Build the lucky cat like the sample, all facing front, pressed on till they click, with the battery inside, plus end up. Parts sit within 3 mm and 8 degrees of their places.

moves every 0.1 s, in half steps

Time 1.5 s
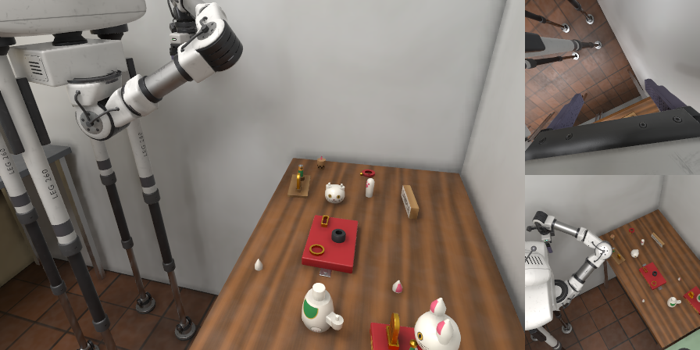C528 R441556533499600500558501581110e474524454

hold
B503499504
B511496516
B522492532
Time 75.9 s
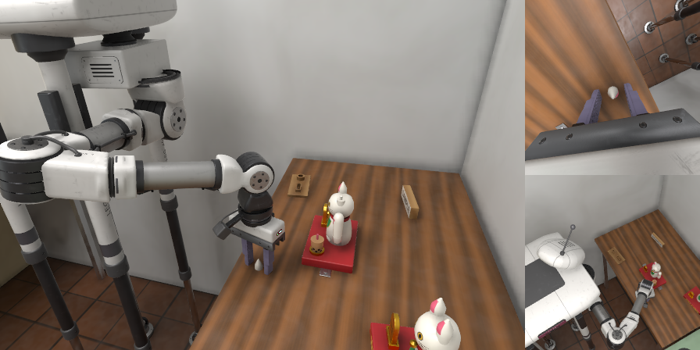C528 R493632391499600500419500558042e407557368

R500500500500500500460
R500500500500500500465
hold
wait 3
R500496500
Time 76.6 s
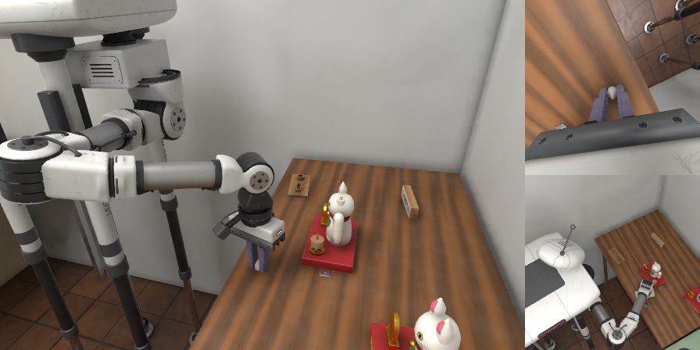C528 R493632391499600500419500558016e407557368

R502490501
R512470504500494500500
R528446507498484499500
R552420513498468499500
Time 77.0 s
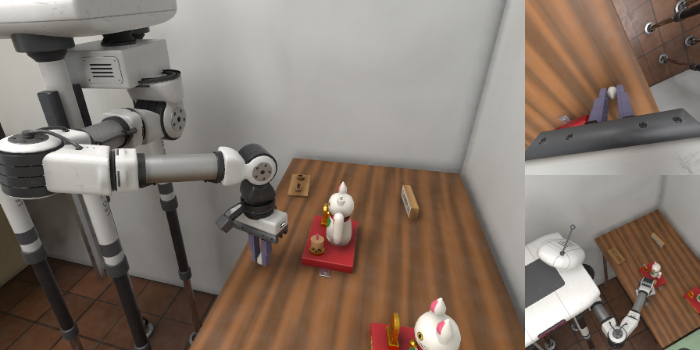C528 R494628391500600500417500556016e409554368

R576404518500454500500
R597394525502440501500
R611392529500432500500
R616396532501430498500e623472502
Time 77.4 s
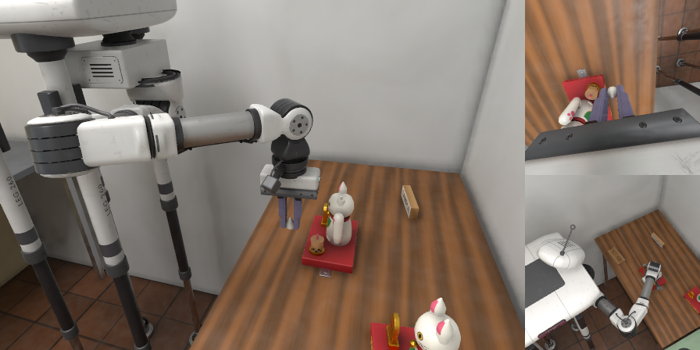C528 R513606396500600500402500517016e429545366

R614404531501430498500
R599428526500438500500
R579452520498450499500
R554476514499468497500
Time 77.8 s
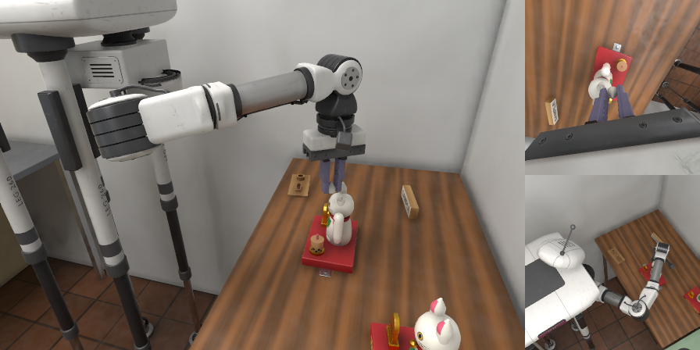C528 R532591401500600500403500478016e450541369

R532494507501480498500
R514510503
R504520500
R500518500
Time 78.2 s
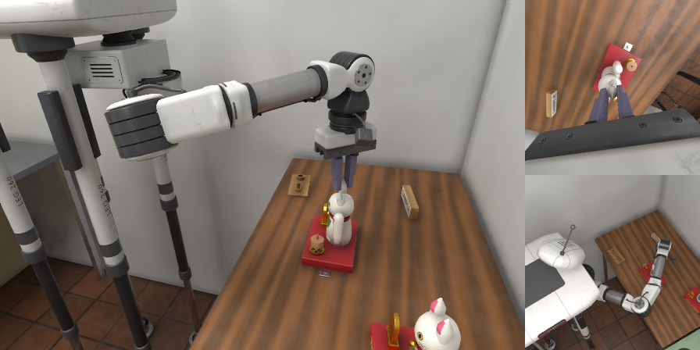C528 R538591403500600501406500465016e454542370

R498510499
hold
hold
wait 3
R501502498
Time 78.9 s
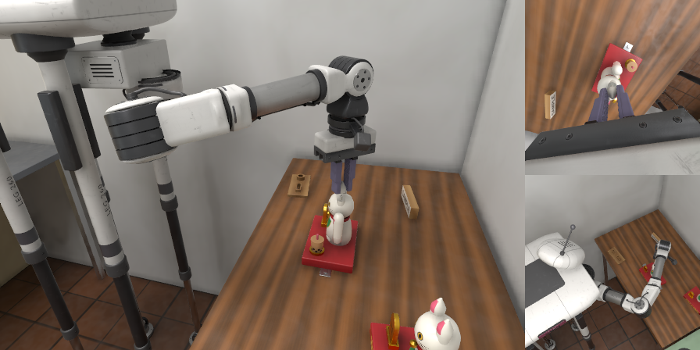C528 R538592402500600501406501466016e454542369

R502506501
R502512501
R500518500
R498520499
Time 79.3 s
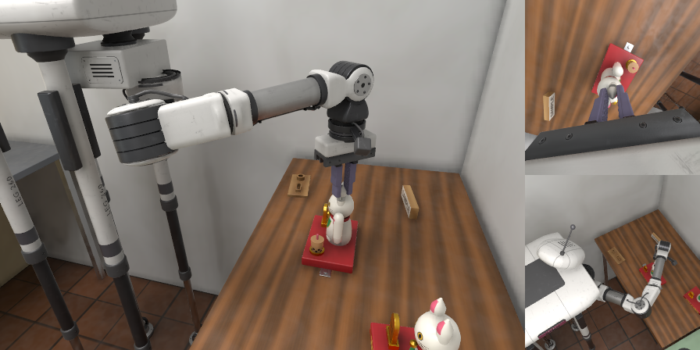C528 R538595402500600500406501466016e454543369

R500520500
R500518500
R500522500
R501514498
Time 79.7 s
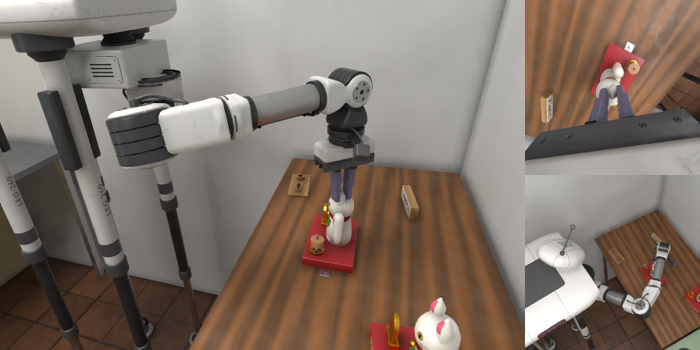C528 R538597403501600500406501466016e454545369

R501512498
hold
hold
R501508498500498500510
R501504498500498500514
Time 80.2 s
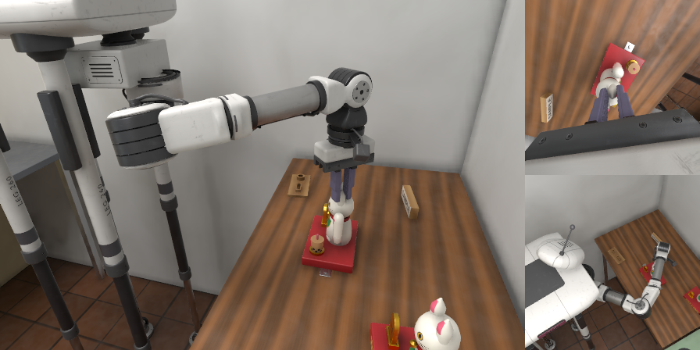C528 R538597403501600501406501465016e454545369

hold
hold
hold
R500498500
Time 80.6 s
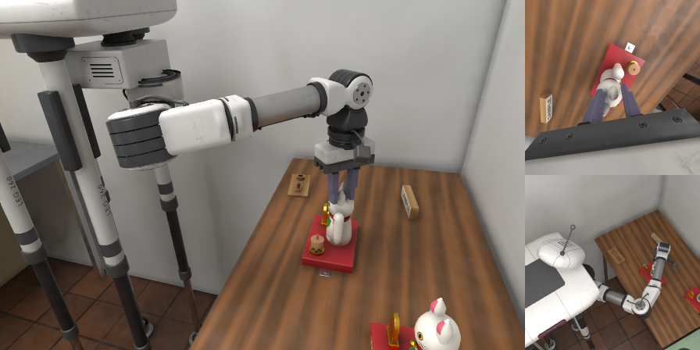C528 R538598402501600501406501465030e454545369

R500494500
R500488500
R500470500
R497448501500500500540
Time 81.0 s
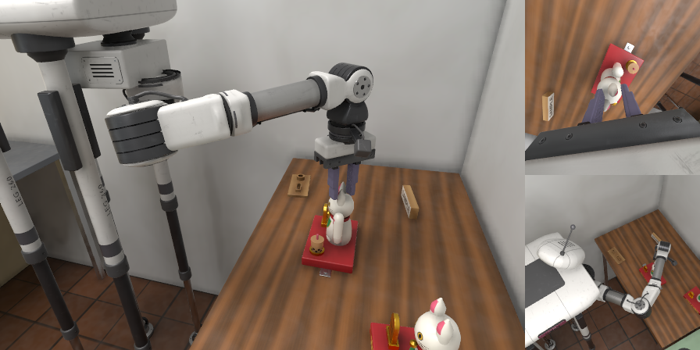C528 R538594402501600501406501465030e454544369

R490432506500500500540
R478428511499502502540e488470505
R457446523499500502540
R440468530499500502540
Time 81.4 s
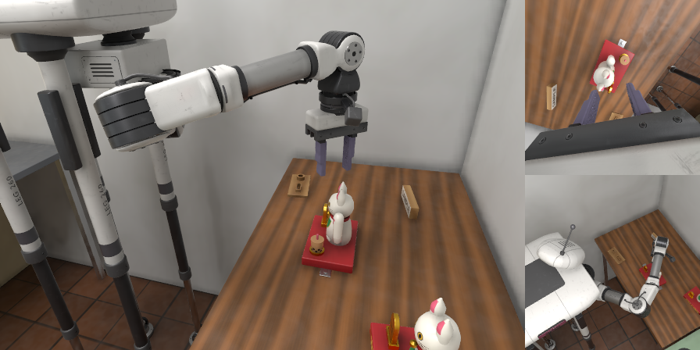C528 R534582405500600500406500465049e452538370

R438488529499500502540
R447496525500500500540
R467500517502500501535
R484500510
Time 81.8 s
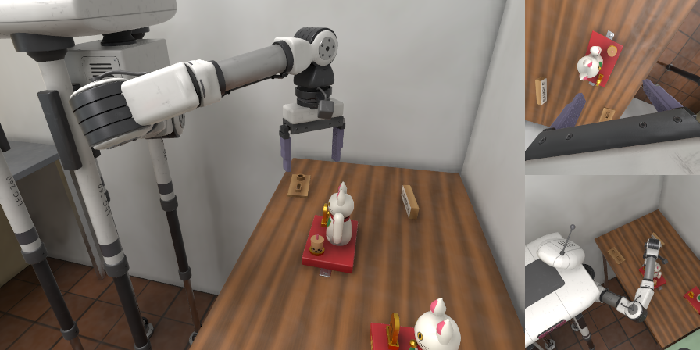C528 R523580410500600500406500465109e444536369

hold
hold
hold
R498500499
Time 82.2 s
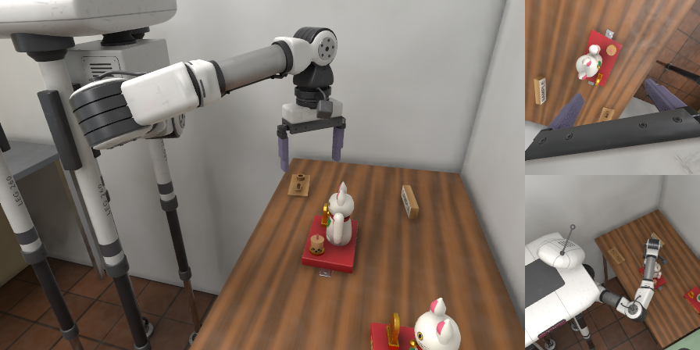C528 R522580410500600500406500465109e444536369

hold
hold
hold
hold
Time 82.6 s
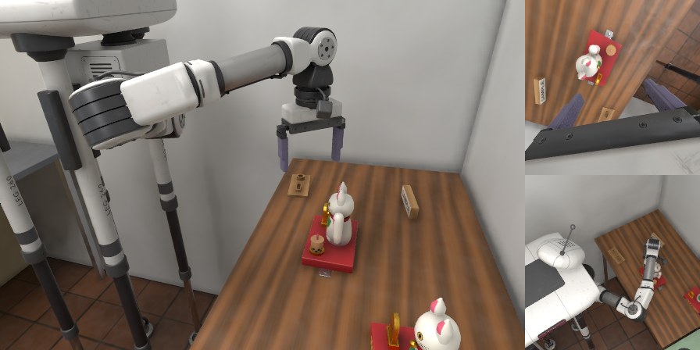C528 R522580410500600500406500465109e443536369

done
